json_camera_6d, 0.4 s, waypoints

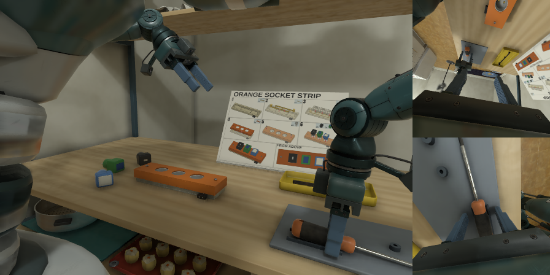R 221 172 432, -7 97 23, -48 17 -86, 60. L -12 -126 604, 61 77 -16, 45 -18 88, 62. Base. Camera 281, 1 -98 -20
{"right": {"position": [0.221, 0.172, 0.432], "rotation": [0.874, 0.167, -0.456, -0.481, 0.166, -0.861], "gripper": 0.060}, "left": {"position": [-0.012, -0.126, 0.604], "rotation": [-0.649, 0.610, 0.455, 0.448, -0.177, 0.876], "gripper": 0.062}, "base": [0.000, 0.000, 0.000]}

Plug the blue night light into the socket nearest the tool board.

{"right": {"position": [0.222, 0.110, 0.419], "rotation": [0.874, 0.167, -0.456, -0.481, 0.166, -0.861], "gripper": 0.060}, "left": {"position": [-0.082, -0.075, 0.628], "rotation": [-0.749, 0.249, 0.614, 0.526, -0.338, 0.780], "gripper": 0.066}, "base": [0.000, 0.000, 0.000]}
